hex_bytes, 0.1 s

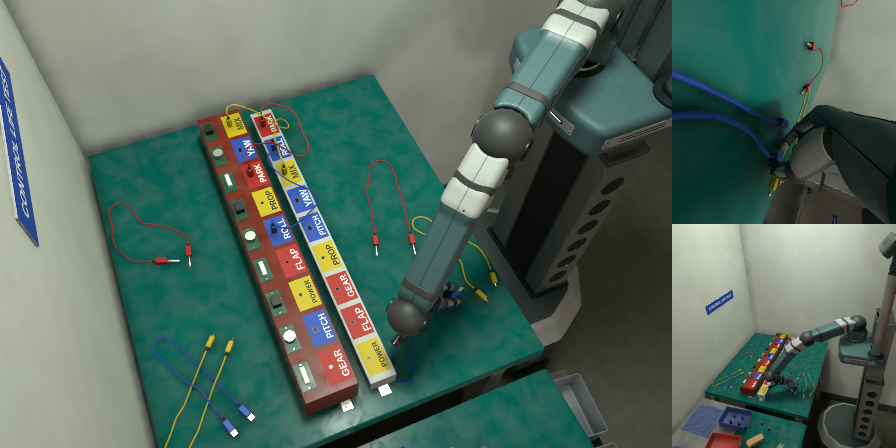R 251 1212 624, 74 67 9, -21 10 97, 11, tips 15 28 125, 16 64 125, 6 44 75. Base. Camera 1226, 0 83 55, 100 0 0

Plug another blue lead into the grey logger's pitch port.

8057F780B7D5800851E99800800800800800800800800800800800800
